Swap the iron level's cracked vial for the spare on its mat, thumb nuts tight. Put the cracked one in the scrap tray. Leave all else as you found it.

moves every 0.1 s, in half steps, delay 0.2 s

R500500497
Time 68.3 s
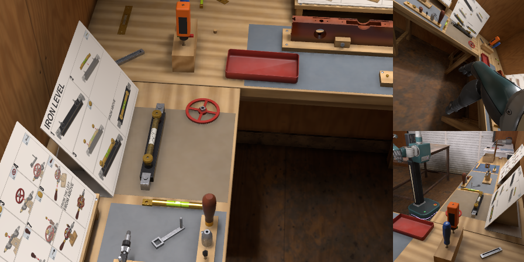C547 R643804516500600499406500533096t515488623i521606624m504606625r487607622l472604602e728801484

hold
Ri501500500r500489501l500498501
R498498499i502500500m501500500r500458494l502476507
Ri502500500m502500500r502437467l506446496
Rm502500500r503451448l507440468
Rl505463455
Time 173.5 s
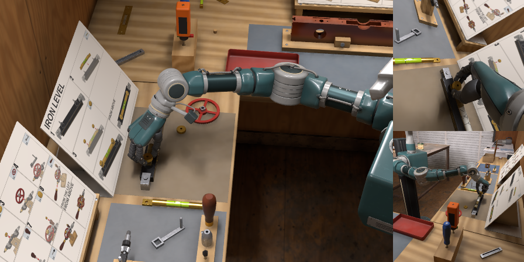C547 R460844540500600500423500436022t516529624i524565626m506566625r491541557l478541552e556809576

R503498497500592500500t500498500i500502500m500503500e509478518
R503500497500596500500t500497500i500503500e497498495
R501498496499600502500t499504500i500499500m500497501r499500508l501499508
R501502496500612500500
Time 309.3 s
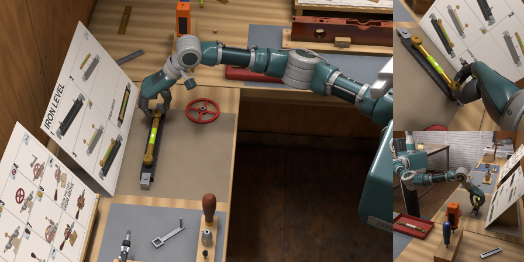C547 R463844583500600500404500471023t515527625i524566626m506564626r490540566l479539560e567811593

R501498498500568500500r500500497l501500497e512512513
R501498498500592500500t501513496i499493498m500494498r500500497l501500497
R500498497500600500500t501512497
R500498497500606500500t501513496i498492498m500493498r500500497l500500498
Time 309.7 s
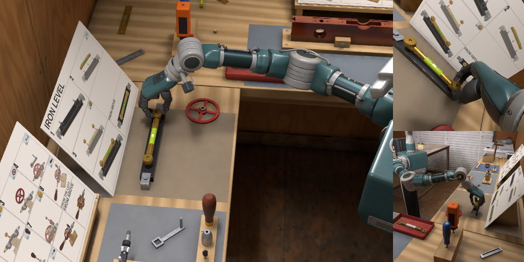C547 R463844583500600500400500495020t515530624i524565625m506564625r491540563l479539557e568812594

R500498497500616500500t501515496i498491498r500500497l500500498
R500498497502610501500t501516496i498492498l500500498
R501496498502570501500r499501498l500501498
Rt503517495
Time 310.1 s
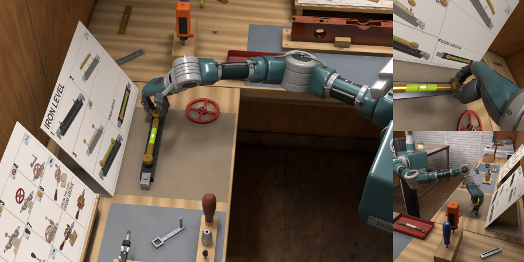C547 R463844583500600499424501565020t514529624i524564625m506563625r491540559l479539554e564810590

R503498500
Rm500493497r500501499l500501499
Rt503515496i499494498m500494498
R501498498500506500500t501507498i499497499m500497499
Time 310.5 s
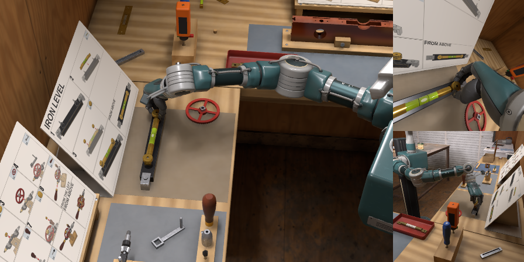C547 R463844583500600500438500579020t514529624i524564625m506563625r490540558l479540552e560809584

R501498498500512500500t499500500i499500500m500501500r500499501l500499501
R501498498501478498500t500499500i500501500m500501500
R501498498501424498500t500499500i500502500m500502500e534508553
R503500500500392500500t500498500i500502500m500502500
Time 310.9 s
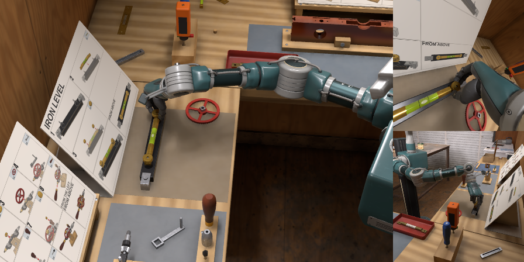C547 R463844583500600500442500581022t513527625i524565626m506564625r490540557l478540552e559809583

R503498500500388500500t499497500i500504500m500504500e540510552
R501500496500392500500t501503500i500495500m500495500r500500508l501499507e522504529
R500498494499398502500t501503500i500494500m500494500
R501498496499402502500t501502500i500499500
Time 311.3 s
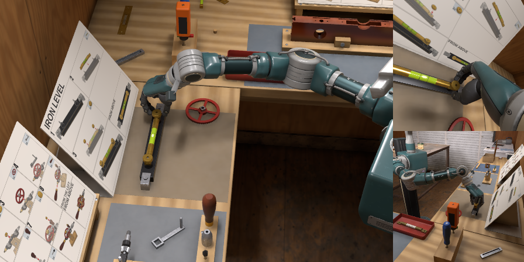C547 R464844584501600501403501525028t513525625i524568626m506567626r490540558l478540553e567811593

R502500494499426502500t501505499i499497499m500498499
R504500493499460502500t501510498i499493498m500496498r500501499l500501499
R504498493497508500500t502515496i499490498m500494497r500500497l501500497
R504498493498554499500t502516495i499490497m500493496l501500497
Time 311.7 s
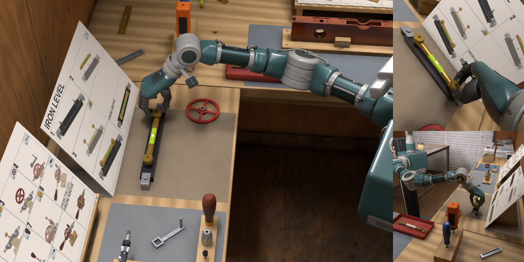C547 R463844584500600501405500468021t514528624i524566626m506562626r490540566l479539560e566811593

R504498493500584500500m500493497r500500497l501500497e512506513
R502498491500598500500t504514496i498490497r500500497
R501498493499602502500r500500497l500500498
R499498492500612500500t505514496r500500497l500500498
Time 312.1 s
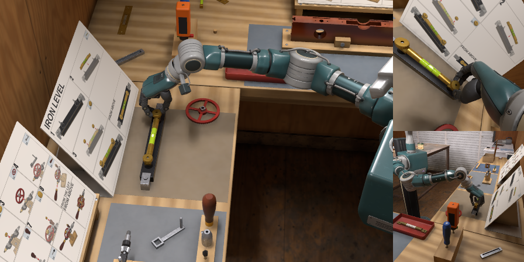C547 R463844584500600500400500505018t512531624i525565626m506561625r490540562l479539556e568812595

R499498492500618500500t505512497i498492498m500495498
R498498493502594501500t502506499i499497499m500498499r500501500
R498498493502552501500t500501500i500501500m500501500r500500502l500500501
R500498494500484500500t501500500i501502500m500502500
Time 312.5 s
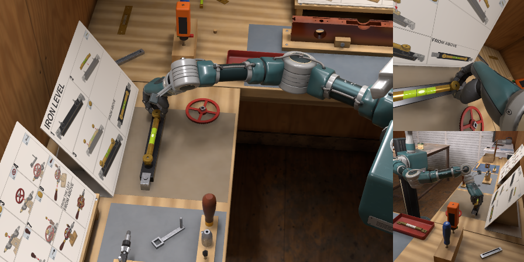C547 R464844583500600499432501573018t512529624i524564626m506561625r491540559l479539554e563809588

R500498494500422500500t502499500i500503500m500502500e534510553
R500500497500390500500t502499500i500503500m500502500
R503498497500388500500t501497500i500505500m500504500l501500501e539510549
R501500496500394500500t502502500i500494500m501500500r499500505l500500505e524502528
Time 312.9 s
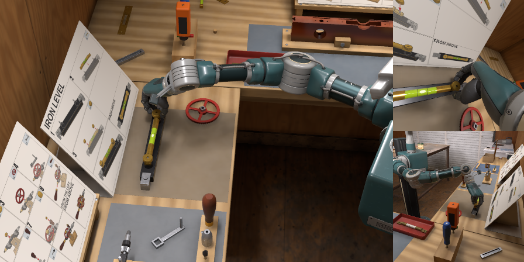C547 R463844583500600500418500557024t512527625i524567626m506564625r491540561l479539555e563809588

R501498496500400500500i499494500m501500500
R500498497499404502500t502502500i499494500m500501500
R501498496499428502500t501505499i499497499m499499500
Rt501511497i499495498m499495498r500501498l500500498
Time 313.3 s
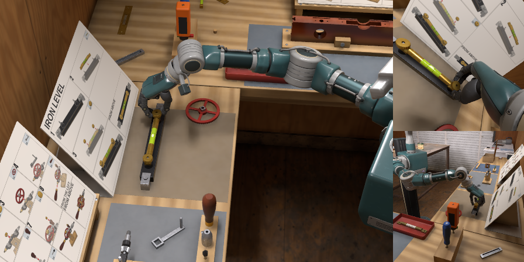C547 R463844583501600501401501489023t514527625i524566626m507565625r490540565l479539559e568810595

R503500497500516500500t500517495i499493497m500492497r500500497l501500497
R503500497500560500500t500517495i499492498
R503498497500588500500t499511497i499495499m500496499r500500497l501501497e512504513
R501498498502598501500i499494499r500500497
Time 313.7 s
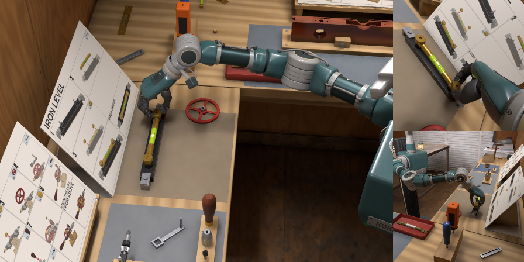C547 R463844583501600500403501476020t515529624i524564625m506564624r490540563l479539557e566811593

R501498498499602502500t502512497i499493498m500494498l500500498
R501498498499612502500t502514496i499492498r500501497l500500498
R500498497500618500500t502512497i499494498r500500498
R500498497503590500500t500505499i499498499m500498499r500500501l501500500
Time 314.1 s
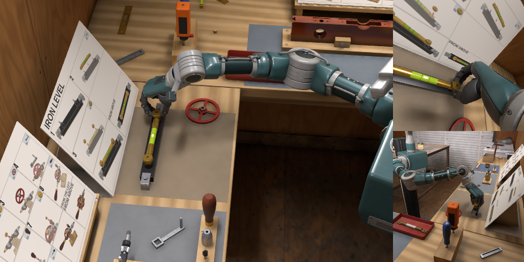C547 R463844583500600499409500542020t514529624i524564626m506564625r490540560l479540555e567811593

R501498498503546500500t499500500i500501500m500501500l500500501
R503498500500476500500t501499500i500502500m500502500
R503498500498416499500t501499500i500503500m500502500l500500501e542514559
R503500500500388500500t501498500i500503500m500503500
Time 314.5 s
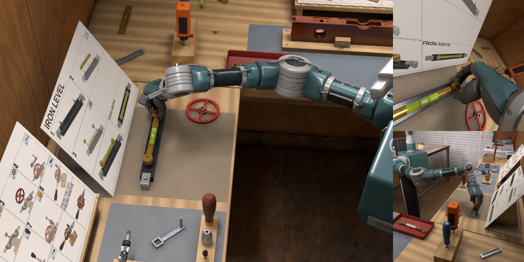C547 R463844583500600501441500581023t512527624i524565625m507565625r490540560l479540554e559808583

R501498498500386500500t500497499i500504500m500503500e535512545
R500498494500392500500t501501500i499495500m500496500r500500505l501499505e521498525
R500498494499398502500t501501500i499495500m500496500
R501498496499406502500t501500500i500495500m500496500r500500504
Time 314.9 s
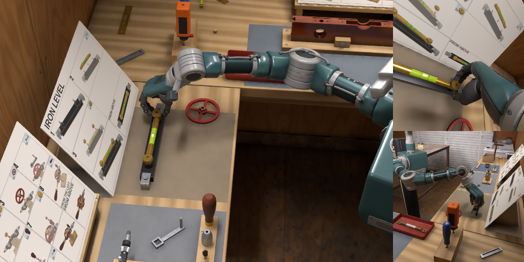C547 R464844583501600501402501521029t514525624i524568625m507568625r490540561l478540555e567811594

R501500496499432502500t501502500i500497499m499500500
Rt501508499i499494498m499498499r500500499l500501499
R502498494499518502500t501514497i499492498m500495498r500500497l500500497
R504498495499562502500m500495498l501500497
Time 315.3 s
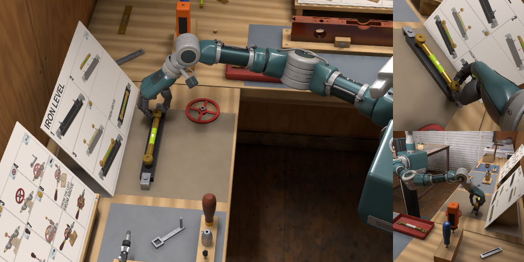C547 R463844583500600501406501467024t515527624i524566626m506564625r490540566l479539560e566810593

R504498495499588502500t502512497i499491498m500495499r500500497l501500497e510504513
R503498497500598500500t504513496i498490497m500494498r500500497
R501498496500604500500i498489497m500493498r500500497l500500498
R500498494500614500500r500500497l500500498
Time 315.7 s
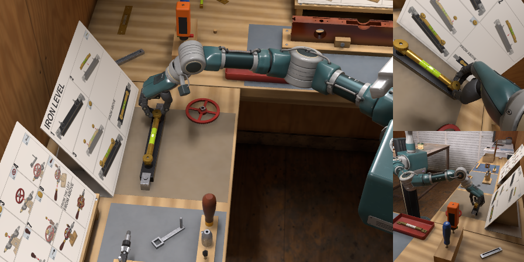C547 R463844583500600500400500509020t513530624i524565626m506564625r490540562l479539556e568811595

R500498494500614500500i498490497l500501498
R501496496502578501500t503514496r500501497l500501498
R501496496502534501500
Rt505515496l500501498
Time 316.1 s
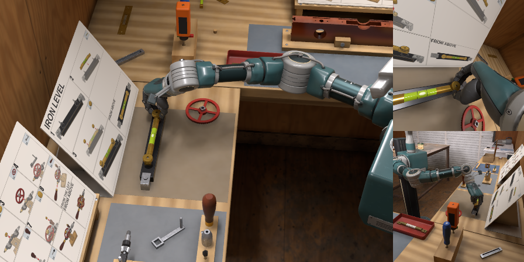C547 R463844583500600500433500574020t514528624i524564625m506562625r490540559l479540554e562808587

Rt505513497i499493498m499496498r500501499
Rt504511498i499494499m499497499l500501499
R501498496501504498500t502505499i500497499m500499499
R501498496500512500500t499500500i500499500m501500500r500499500l500499501
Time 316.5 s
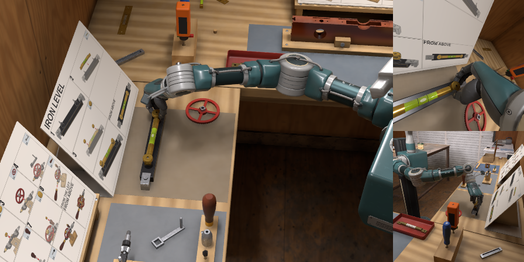C547 R463844583499600500438500579020t514528624i524564626m506562625r490541557l478541551e560808584

R500498497500488500500t500499500i500501500m501501500l500499501
R500498497500436500500t500499500i499501500m500501500e531506547
R501500498501396498500t501498500i500502500m500502500
R504500498500386500500t500498500i500503500m500502500
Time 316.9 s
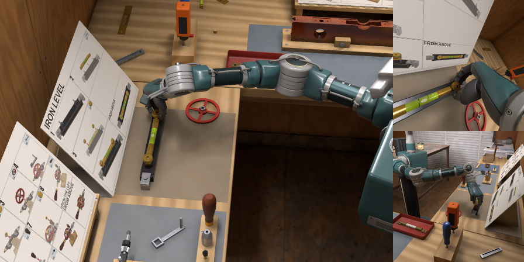C547 R463844583500600500435500576023t513526624i524565626m507564625r491541557l478540552e560808584

R503500497500390500500t501501500i500495499m500501500r500500509l501499508e528512535
R501498498500398500500i500493499
R501498498500402500500i500498499
R501500496499420502500t501507499i499497499m500497499r499500501l500500501
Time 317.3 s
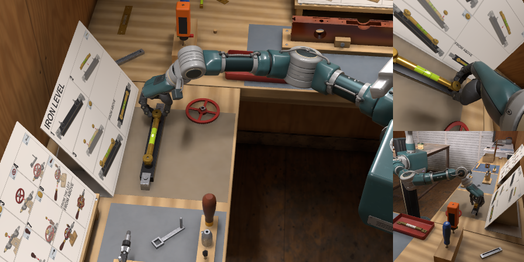C547 R463844583501600501400501510025t514525624i524565626m506566625r491540562l479539557e568810595

R503500497499454502500t502513497i498494498m500494498r500500497l500500497
R503500497499500502500t502515496i499492498m500493498r500500497l501500497e499494502
R503498497500548500500t501509498i499494499m500497499r500500497e514494517
R504498498500580500500t501510497i499494498m500497499r500500497l501501497e514502517
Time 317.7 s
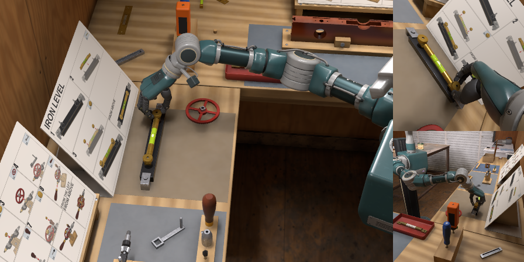C547 R463844583500600500406500466021t515528624i523565625m506564624r490540564l479539558e566811592

R503498497500596500500t501509498i499493498m499496499
R503500497500602500500t502511497i499492498m499495498r500500497l500500498
R500498497500610500500t502512497i499491498m499494498r500500497l500500498
R500498497500618500500t502513497m500494498
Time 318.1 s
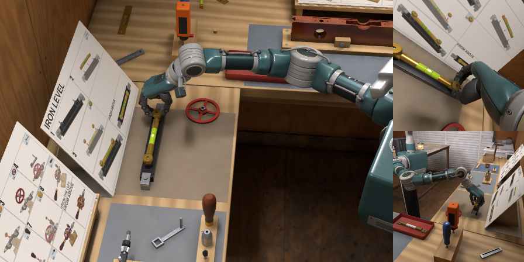C547 R463844583500600500402500519021t514529624i524565625m506564625r490540560l479540555e568810595

R501498496500600500500t501506499i499496499m500497499r500501500
R503498497502562501500t500501500i500501500m500501500r500500502l500500501
R501498498500498500500t501500500i500502500m500502500
R501500498501432498500t501499500i500503500m500502500
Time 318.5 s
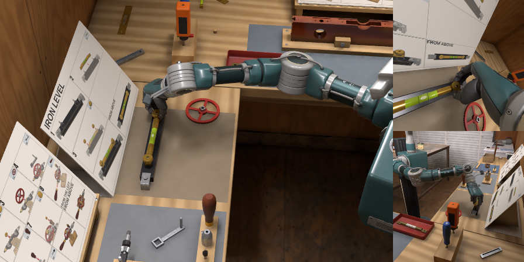C547 R463844583500600500438500579021t513528624i524564626m506563625r491540559l479540553e561807585

R503500500501394498500t501498500i500503500m500503500
R503500500500386500500t500497499i500503500m500504500e538512554
R500498497500390500500t501505500i500495500m500497501r499500506l500499505e527498533
R501496496499398502500
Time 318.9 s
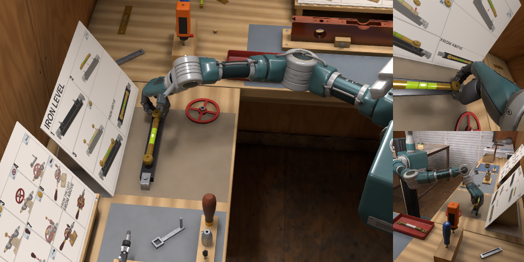C547 R464844583501600501410500544027t514526624i524568626m506567625r491540560l479540554e565809591

R501496496499402502500t501504500i500494499m500495500
R501498496499422502500t500499500i499499499m500497499
R501500496499456502500t500506498i499494498m500496498
R503498497499504502500t500513497i499492498m500495498r500500497l501501498
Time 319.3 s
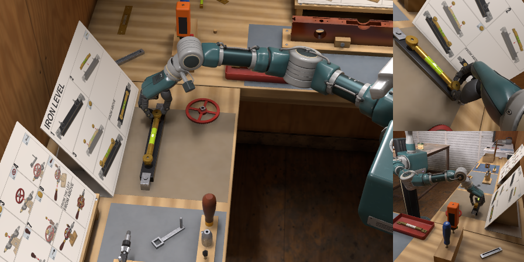C547 R463844583501600501403501476022t516528625i525565626m506564626r490540566l478539559e568810594

R503498497500552500500
R503498497500584500500r500500497l501501497
R503498497500598500500t502513497m500494498r500500497
R501498498499602502500t503514496i498492498m500493497l500500498
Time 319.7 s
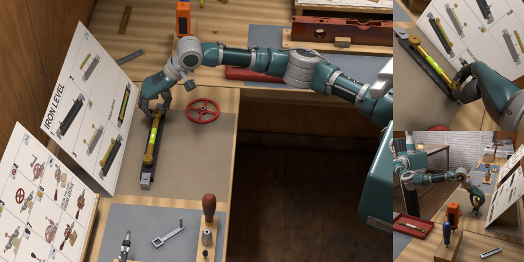C547 R463844583500600500401500487020t514529624i525564625m506563625r490540563l479540557e568811594

R500498497500610500500t503515496i498491498m500492497r500500497l500500498
R500498497500618500500t502514496i498492498m500493497
R500498497502598501500t500507498i499496499m500497499r500500499
R500498497502558501500t500501500i500501500m500501500r500500502l500500501
